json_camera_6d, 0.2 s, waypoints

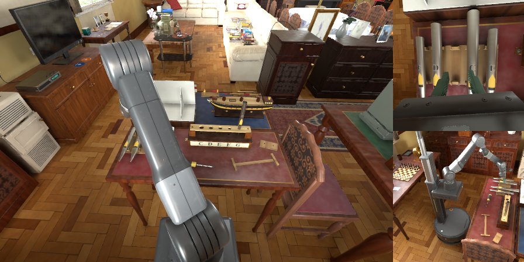R -256 -7 977, -9 52 85, 100 5 8, 41. Base. Head 0 43. Camera 796, 0 -73 -68
{"arm": {"position": [-0.256, -0.007, 0.977], "rotation": [-0.001, -0.855, 0.519, 0.996, 0.047, 0.080], "gripper": 0.041}, "base": [0.000, 0.000, 0.000], "head": [0.000, 0.751]}

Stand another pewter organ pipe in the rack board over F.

{"arm": {"position": [-0.313, 0.000, 0.986], "rotation": [0.014, -0.790, 0.613, 0.998, 0.046, 0.036], "gripper": 0.041}, "base": [0.000, 0.000, 0.000], "head": [0.000, 0.751]}
